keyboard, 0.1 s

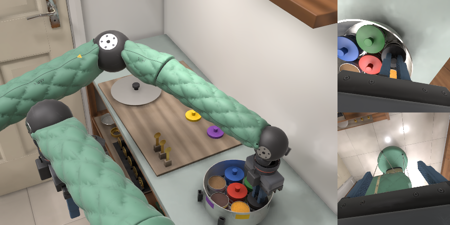R -224 715 586, 0 100 0, 45 0 -89, 110. L 263 917 742, 0 100 0, 45 0 -89, 14. Base. Camera 975, 0 63 77, 100 -1 0

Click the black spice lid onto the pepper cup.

L> r1 z14
